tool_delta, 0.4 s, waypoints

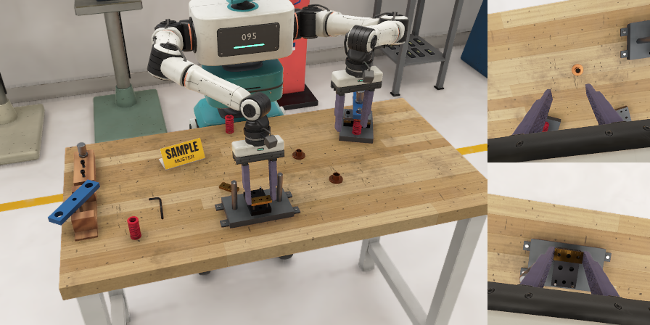R 33 901 1060, 5 98 -19, -97 0 -25, 57. L 295 789 1244, 0 100 0, -97 0 -25, 68. Base. Camera 976, -1 59 80, 100 1 0

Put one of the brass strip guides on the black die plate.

R497500511500500501494 L500500500 B500500500
